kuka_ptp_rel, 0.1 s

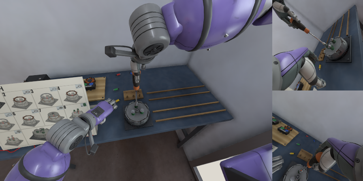R joints 137 40 -110 129 69 -81 101, 442 -101 272, 0 1 -100, 98 -18 0, 25, tips 14 26 124, 24 65 125, 6 68 125, -10 43 56. L joints 24 31 -33 133 17 -61 -5, 409 48 95, 41 -3 -91, -59 75 -29, 70, tips 15 -4 125, 21 -89 125, 4 -89 125, -12 -90 122. Torso joints 485. Base. Camera 134 -20 536, 65 -17 -74, -25 -97 0

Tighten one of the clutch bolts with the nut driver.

R: PTP_REL {A1 0.05, A2 -4.51, A3 -0.28, A4 -4.00, A5 5.23, A6 -5.21, A7 10.35}
R: GRIP(10.3)
R: SET_thumb({thumb_x 0.0, thumb_y -1.9, thumb_z 0.5})
R: SET_index({index_x 0.5, index_y 1.9, index_z 0.9})
R: SET_middle({middle_x -0.7, middle_y 1.7, middle_z 0.8})
L: PTP_REL {A1 -0.02, A2 0.07, A3 0.05, A4 0.06, A5 0.06, A6 0.03, A7 0.01}
L: GRIP(70.0)
